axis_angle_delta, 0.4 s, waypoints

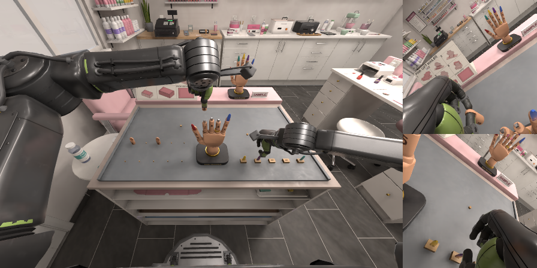R 442 -251 91, 0 2 -100, 99 -10 0, 9, tips 18 30 106, 18 64 108, 7 44 74, -10 41 66, -21 39 60. L 513 -19 280, 18 1 -98, -98 -2 -18, 0, tips 17 -35 106, 19 -55 108, 6 -45 63, -10 -42 56, -22 -42 51. Base. Head -1 46. Camera 103 -3 542, 70 -1 -72, -2 -100 0

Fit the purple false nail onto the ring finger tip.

right position: -0.4 -1.6 -3.0; rotation: -0.84 0.54 0.00 1.1; gripper: 0.9; thumb: 0.0 0.0 0.0; index: 0.0 0.0 0.0; middle: 0.0 0.0 0.0; ring: 0.0 0.0 -0.1; little: 0.0 0.0 0.0
left position: -2.4 -4.9 -1.3; rotation: 0.04 0.24 0.97 3.3; gripper: 0.0; thumb: 0.1 -0.7 -0.3; index: 0.1 0.6 -0.3; middle: 0.0 0.0 0.0; ring: 0.0 0.0 0.0; little: 0.0 0.0 0.0
base: 0.0 0.0 0.0
head: -0.2 0.0
